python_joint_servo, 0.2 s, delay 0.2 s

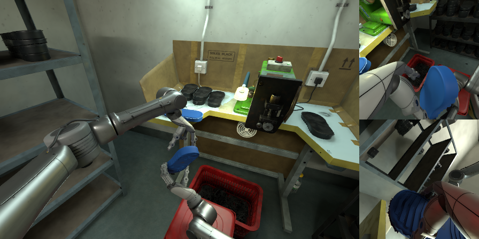R joints 24 16 -58 75 37 45 -92, 664 23 684, 93 13 33, -26 89 38, 103, tips 8 -12 132, 26 108 136, 6 106 136, -10 105 132. L joints 76 24 -59 71 89 -82 3, 680 -12 791, -40 20 -90, -43 82 37, 104, tips 9 10 133, 26 -111 135, 7 -112 135, -11 -43 71. Torso joints 560. Base. Head 0 32. Camera 145 0 1280, 84 0 -54, 0 -100 0
right.servo_j([0.411, 0.281, -1.004, 1.307, 0.644, 0.792, -1.602])
right.gripper.move(0.103)
right.move_thumb(0.008, -0.012, 0.132)
right.move_index(0.026, 0.108, 0.136)
right.move_middle(0.006, 0.106, 0.136)
right.move_ring(-0.010, 0.105, 0.132)
left.servo_j([1.326, 0.419, -1.033, 1.232, 1.549, -1.431, 0.047])
left.gripper.move(0.104)
left.move_thumb(0.009, 0.010, 0.133)
left.move_index(0.026, -0.111, 0.135)
left.move_middle(0.007, -0.112, 0.135)
left.move_ring(-0.011, -0.043, 0.071)
torso.move(0.560)
base.move(0.000, 0.000, 0.000)
head.move(0.000, 0.562)

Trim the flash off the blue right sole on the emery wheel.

right.servo_j([0.411, 0.282, -1.003, 1.310, 0.644, 0.788, -1.603])
right.gripper.move(0.088)
right.move_thumb(0.004, 0.033, 0.134)
right.move_index(0.024, 0.089, 0.139)
right.move_middle(0.006, 0.093, 0.136)
right.move_ring(-0.010, 0.097, 0.133)
left.servo_j([1.319, 0.423, -1.035, 1.247, 1.544, -1.427, 0.055])
left.move_index(0.026, -0.112, 0.135)
left.move_middle(0.007, -0.113, 0.135)
